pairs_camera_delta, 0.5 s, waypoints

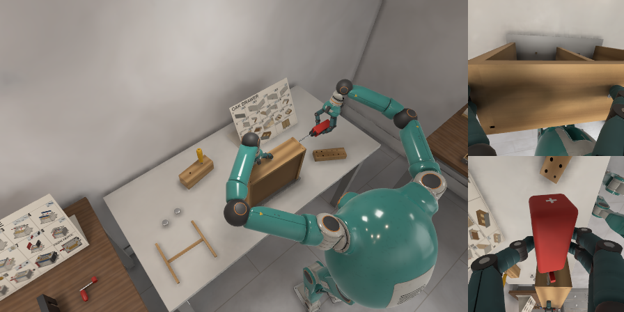R 441 -147 1515, -26 71 66, 61 65 -46, 34, tips 0 -21 142, 12 30 148, -12 30 148. L 101 60 1376, 15 50 85, 80 -57 20, 126, tips 0 92 134, 12 -91 135, -12 -92 135. Base. Camera 1403, -2 -60 -80

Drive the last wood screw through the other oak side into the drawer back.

R: position x=+14 y=-8 z=+6 rotation rx=-1.2 ry=+0.2 rz=+0.1 grip=-14 thumb thumb_x=+0 thumb_y=+37 thumb_z=-21 index index_x=+0 index_y=-41 index_z=-18 middle middle_x=+0 middle_y=-41 middle_z=-19 | L: position x=+4 y=+6 z=+10 rotation rx=-2.2 ry=-1.5 rz=+1.6 thumb thumb_x=+0 thumb_y=-11 thumb_z=+7 index index_x=+0 index_y=+11 index_z=+6 middle middle_x=+0 middle_y=+12 middle_z=+7 | base forward=+0 left=+0 turn_left=+0.0
